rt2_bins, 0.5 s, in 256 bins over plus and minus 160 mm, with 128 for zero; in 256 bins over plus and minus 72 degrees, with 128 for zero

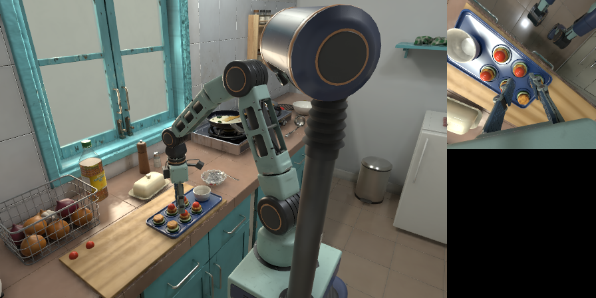R 452 -34 94, 0 0 -100, -80 60 0, 40. Base. Camera -209 618 750, 52 -74 -42, -82 -58 0

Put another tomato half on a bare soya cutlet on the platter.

0 174 203 124 128 127 128 182 128 128 128
